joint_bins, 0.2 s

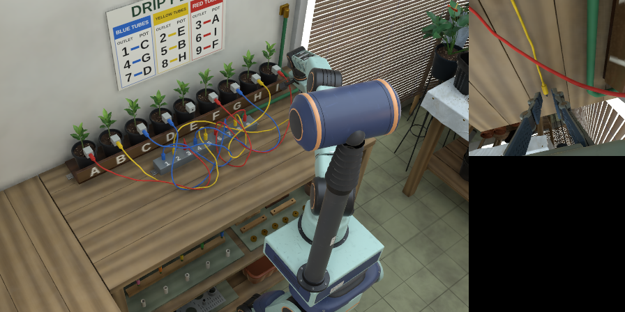R joints 36 67 9 54 -32 53 74, 592 -451 50, 0 -34 -94, 100 0 0, 26. Torso joints 368. Base. Camera -536 780 1486, 54 -41 -73, -58 -82 4

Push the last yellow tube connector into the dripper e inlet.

127 133 126 125 130 129 134 47 128 128 128 128
